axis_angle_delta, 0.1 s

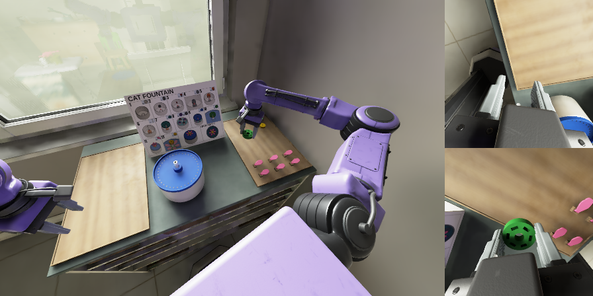R 476 -417 120, 0 -1 -100, -87 -48 0, 50. L 420 240 198, 0 0 -100, 83 -55 0, 44. Base. Head -32 50. Camera 115 -42 612, 54 -34 -77, -54 -84 0

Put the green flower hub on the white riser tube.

right position: 0.6 9.1 2.0; rotation: 0.02 0.03 1.00 15.0; gripper: 4.0
left position: 0.0 0.0 0.0
base: 0.0 0.0 0.0
head: 0.1 0.0
